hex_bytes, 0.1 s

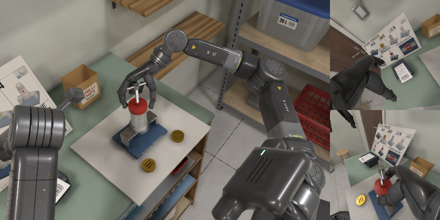R -72 684 612, -2 80 -60, -100 0 4, 64, tips 15 7 124, 24 86 126, 7 86 125, -10 41 65, -21 39 59. L -272 560 337, 0 100 0, 87 0 -49, 96, tips 15 12 123, 21 -106 124, 4 -106 125, -13 -107 122, -28 -104 102. Base. Camera 858, 1 76 65, 100 -2 0

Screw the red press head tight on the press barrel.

8008008008008008006F2800800800800800800800800800800800800800800800800800800800800800000800800800800800800800800800800800800800800800800800800
